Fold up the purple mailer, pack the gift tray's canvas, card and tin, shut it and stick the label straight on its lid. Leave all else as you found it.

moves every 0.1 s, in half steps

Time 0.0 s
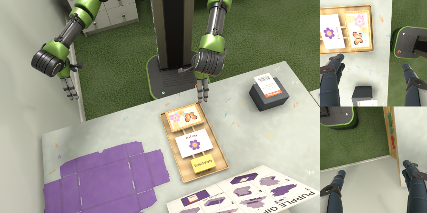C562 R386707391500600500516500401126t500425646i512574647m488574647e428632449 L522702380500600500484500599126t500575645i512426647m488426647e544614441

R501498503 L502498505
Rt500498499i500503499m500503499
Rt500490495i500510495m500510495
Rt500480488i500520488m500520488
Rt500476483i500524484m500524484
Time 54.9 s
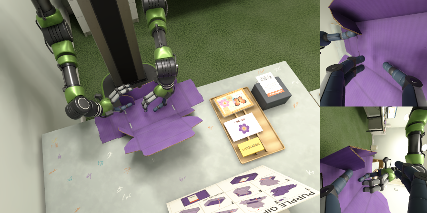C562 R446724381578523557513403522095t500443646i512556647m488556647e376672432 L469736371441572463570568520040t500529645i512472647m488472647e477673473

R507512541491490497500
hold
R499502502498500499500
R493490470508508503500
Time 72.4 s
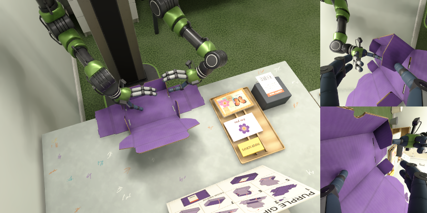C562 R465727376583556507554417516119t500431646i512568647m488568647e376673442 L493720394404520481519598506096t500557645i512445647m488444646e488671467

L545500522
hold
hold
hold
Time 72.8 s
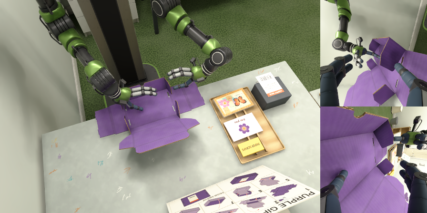C562 R465727376583556507554417516119t500431645i512568647m488568647e376673442 L497721396404520480518598508096t500557645i512445647m488444646e490671467

hold
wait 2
L499500496
hold
hold
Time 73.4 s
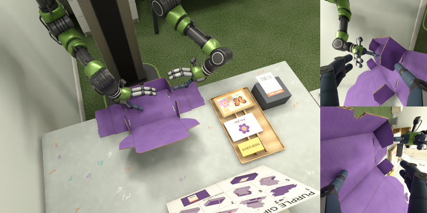C562 R465727376583556507554417516119t500431645i512568647m488568647e376673442 L497721396404520480519598508096t500557645i512445647m488444646e490671467

hold
hold
L521506537498488499500
L546512575494476500500
L564518607489466500500
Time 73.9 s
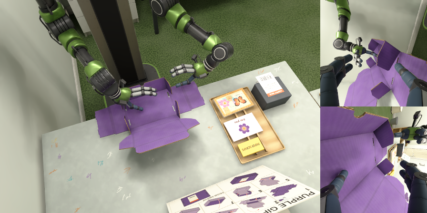C562 R465727376583556507554417516119t500431646i512568647m488568647e376673442 L501722402406519472518598507096t500557645i512445647m488444646e489672470

Rt500472486 L569524611489464502500
L559542586491472501500
L549558553
L539566516498494499500
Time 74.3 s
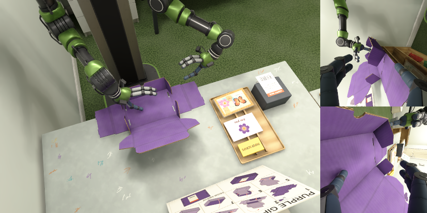C562 R465727376583555507554417516120t500431645i512568647m488568647e376673442 L511728416411517457516599505096t500557645i512445647m488444646e486673477

L536560489
L533542465
L530520451
L521494457
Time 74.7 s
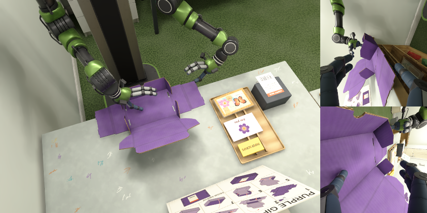C562 R465727376583556507554417516120t500431645i512568647m488568647e376673442 L517735410411516457516599504096t500557645i512445647m488444646e495671472

L512472472
L503454486
Rt500473486 L496442486501498496500
L491434476502500494500
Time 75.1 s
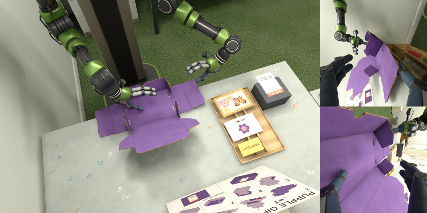C562 R465727376583556507554417516120t500431645i512568647m488568647e376673442 L518728408412518457518598505096t500558645i512445647m488444646e495671472

L487432464502500494500
L478434454501500496500
L464442451t500498501
L449456453499500502500
